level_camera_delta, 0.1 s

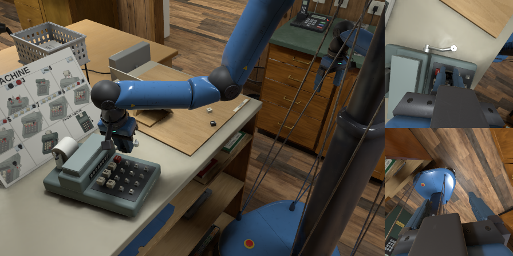R 551 691 1170, 0 100 0, 88 0 47, 94. L -183 680 769, 8 97 24, 96 -1 -28, 18. Base. Camera 1636, 2 62 79, 100 -3 0

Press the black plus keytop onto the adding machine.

R500500500 L503514487500506501482 B500500500
